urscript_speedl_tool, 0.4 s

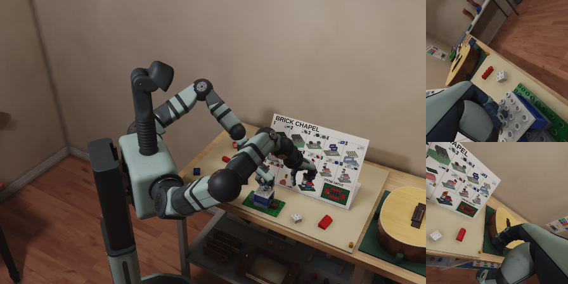R 280 1002 1173, 0 100 -1, 91 0 42, 45, tips 12 10 104, 19 68 105, 5 68 105, -8 34 55. L 190 1241 1403, 3 100 5, -86 0 52, 0, tips 18 -37 68, 15 -38 104, 5 -37 63, -8 -34 55. Base. Camera 1335, -1 58 81, 100 2 0

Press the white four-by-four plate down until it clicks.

speedl(in_tool([0.000, -0.001, -0.001, 0.00, 0.00, 0.00]), a=5) # right
rq_move(112) # right
set_thumb([0.000, 0.000, 0.000]) # right
set_index([0.000, 0.000, 0.000]) # right
set_middle([0.000, 0.000, 0.000]) # right
set_ring([0.000, 0.000, 0.000]) # right
speedl(in_tool([-0.001, 0.007, 0.033, -0.01, -0.02, 0.00]), a=5) # left
rq_move(255) # left
set_thumb([0.000, 0.000, 0.000]) # left
set_index([0.000, 0.000, 0.000]) # left
set_middle([0.000, 0.000, 0.000]) # left
set_ring([0.000, 0.000, 0.000]) # left
set_base([0.000, 0.000, 0.000])
